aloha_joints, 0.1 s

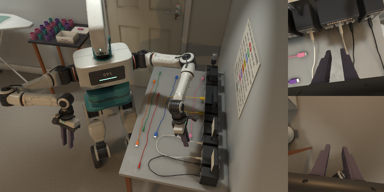R joints 109 60 -97 126 -93 98 -71, 409 -288 171, 20 -21 -96, -71 -71 0, 30. L joints 112 41 -119 87 -91 78 -82, 566 319 121, 19 23 -95, 81 -59 2, 24. Torso joints 285. Base. Camera 1218 -119 1159, -70 22 -68, 31 95 -2
[1.947, 0.723, -2.077, 1.526, -1.584, 1.359, -1.434, 0.19, 1.907, 1.040, -1.702, 2.194, -1.618, 1.708, -1.232, 0.24, 0.285, 0.000, 0.000, 0.000]

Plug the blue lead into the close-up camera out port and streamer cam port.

[2.023, 0.816, -2.077, 1.743, -1.584, 1.407, -1.370, 0.19, 1.907, 1.040, -1.702, 2.195, -1.619, 1.708, -1.231, 0.24, 0.285, 0.000, 0.000, 0.000]
